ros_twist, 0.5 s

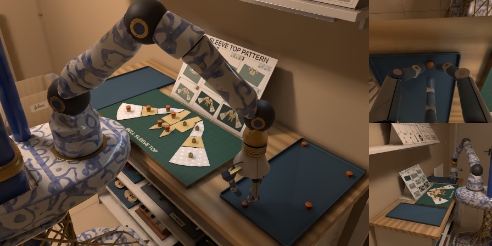R 331 -434 48, -1 -1 -100, 53 85 -1, 25, tips 0 -21 147, 18 10 147, -18 10 146. Base. Camera -207 -798 693, 54 63 -55, 76 -65 0

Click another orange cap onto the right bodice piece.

twist: {linear: {x: -0.002, y: 0.001, z: -0.049}, angular: {x: 0.00, y: 0.00, z: 0.00}}
gripper: {position: 0.025}
thumb: {thumb_x: 0.000, thumb_y: 0.000, thumb_z: 0.000}
index: {index_x: 0.000, index_y: 0.000, index_z: 0.000}
middle: {middle_x: 0.000, middle_y: 0.000, middle_z: 0.000}
cmd_vel: {linear: {x: 0.000, y: 0.000}, angular: {z: 0.000}}
